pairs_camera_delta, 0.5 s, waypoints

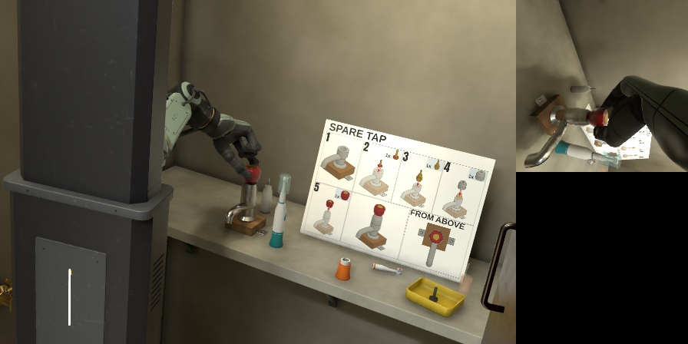R -20 -4 1672, 53 85 7, 41 -33 85, 21, tips 15 30 147, 20 86 149, 8 54 76, -13 52 67. Camera 758, 11 -93 -36

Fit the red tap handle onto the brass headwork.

position x=-1 y=+14 z=+5 rotation rx=-0.4 ry=-0.3 rz=+0.4 grip=-15 thumb thumb_x=+10 thumb_y=+48 thumb_z=-20 index index_x=+10 index_y=-52 index_z=-24 middle middle_x=+0 middle_y=-1 middle_z=+1 ring ring_x=+0 ring_y=+0 ring_z=+0
